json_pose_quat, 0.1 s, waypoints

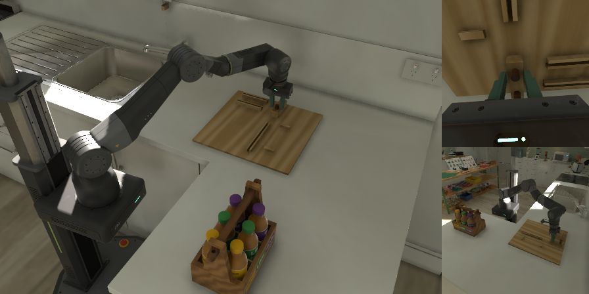R 507 635 956, 1 18 -98, -100 9 0, 31. Camera 827 -724 1924, -29 70 -65, 92 39 0
{"arm": {"position": [0.507, 0.635, 0.956], "rotation": [0.065, -0.671, 0.736, 0.062], "gripper": 0.031}}

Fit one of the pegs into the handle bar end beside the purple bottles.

{"arm": {"position": [0.507, 0.635, 0.957], "gripper": 0.000}}
